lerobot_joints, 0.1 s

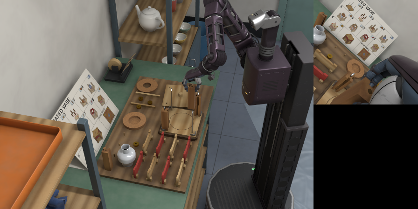R joints 149 8 -116 125 103 -71 125, 374 18 320, 1 0 -100, 93 -37 1, 25, tips 13 21 104, 19 58 105, 5 58 105, -9 36 47, -18 35 42. Torso joints 680. Base. Camera 649 1368 1468, -6 -74 -67, -99 12 -4
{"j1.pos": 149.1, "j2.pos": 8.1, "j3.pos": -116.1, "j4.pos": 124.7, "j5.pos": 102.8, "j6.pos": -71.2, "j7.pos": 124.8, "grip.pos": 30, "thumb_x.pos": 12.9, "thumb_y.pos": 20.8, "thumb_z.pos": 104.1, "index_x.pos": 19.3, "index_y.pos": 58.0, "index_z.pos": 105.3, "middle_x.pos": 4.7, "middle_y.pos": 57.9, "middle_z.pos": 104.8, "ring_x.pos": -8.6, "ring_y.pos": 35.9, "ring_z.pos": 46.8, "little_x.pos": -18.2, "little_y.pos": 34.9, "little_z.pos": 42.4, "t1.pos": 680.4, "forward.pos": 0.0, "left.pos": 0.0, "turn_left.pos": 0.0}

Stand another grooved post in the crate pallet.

{"j1.pos": 148.6, "j2.pos": 7.1, "j3.pos": -115.9, "j4.pos": 126.2, "j5.pos": 102.4, "j6.pos": -70.7, "j7.pos": 127.2, "grip.pos": 12, "thumb_x.pos": 14.9, "thumb_y.pos": 42.0, "thumb_z.pos": 97.1, "index_x.pos": 18.2, "index_y.pos": 45.9, "index_z.pos": 102.1, "middle_x.pos": 4.3, "middle_y.pos": 47.4, "middle_z.pos": 101.2, "ring_x.pos": -9.0, "ring_y.pos": 35.4, "ring_z.pos": 47.2, "little_x.pos": -17.9, "little_y.pos": 34.9, "little_z.pos": 42.4, "t1.pos": 680.4, "forward.pos": 0.0, "left.pos": 0.0, "turn_left.pos": 0.0}
